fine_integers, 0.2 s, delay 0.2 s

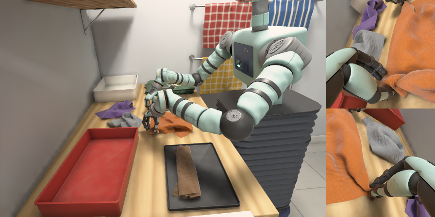R 548 -124 806, 5 -1 -100, 82 57 4, 0, tips 13 35 106, 19 43 106, 3 38 105. L 547 87 805, 5 0 -100, -71 71 -4, 25, tips 13 -21 104, 18 -59 106, 3 -58 105. Base. Camera 522 838 1258, -4 -90 -43, -100 7 -5
54753,-12361,80573,14278,27395,288,0,1305,3520,10569,1897,4333,10587,275,3846,10519,54731,8658,80459,-11832,28607,-323,2534,1303,-2051,10436,1760,-5873,10581,342,-5816,10544,0,0,0

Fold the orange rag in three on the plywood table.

54746,-12363,80579,14286,27392,288,0,1615,6835,8945,1491,2254,9494,472,2964,9940,54752,8696,80641,-11831,28606,-323,2969,1297,-1821,10424,1737,-6115,10541,354,-6059,10527,2,-5,0
